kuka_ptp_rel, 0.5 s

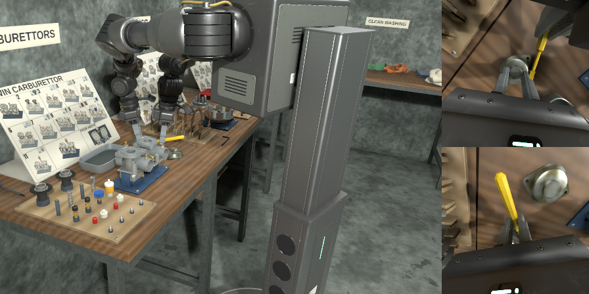R joints 81 -3 -112 76 -60 -7 116, 514 32 888, 8 12 -99, -80 60 1, 13. L joints 85 2 -128 55 -49 28 25, 594 81 885, -13 -18 -97, -79 61 -1, 27. Torso joints 851. Base. Camera -513 842 1428, 61 -68 -40, -73 -68 6

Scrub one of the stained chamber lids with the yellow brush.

R: PTP_REL {A1 -0.33, A2 -1.60, A3 -0.06, A4 -3.08, A5 0.12, A6 0.98, A7 -1.15}
R: GRIP(0.0)
L: GRIP(0.0)
